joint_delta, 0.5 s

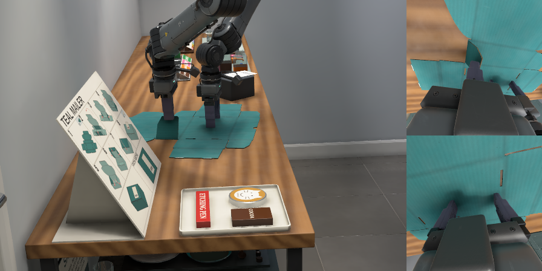R joints -18 13 -58 79 16 -58 43, 92 -45 15, 0 0 -100, 1 -100 0, 88. L joints -15 22 -39 94 -24 -61 67, 197 102 72, 0 -12 -99, 1 -99 12, 0. Torso joints 739. Base. Camera -267 1851 607, 19 -93 -32, -98 -19 -5

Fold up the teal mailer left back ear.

R503493505481493512502501 L533454465394544589465500 B500500500
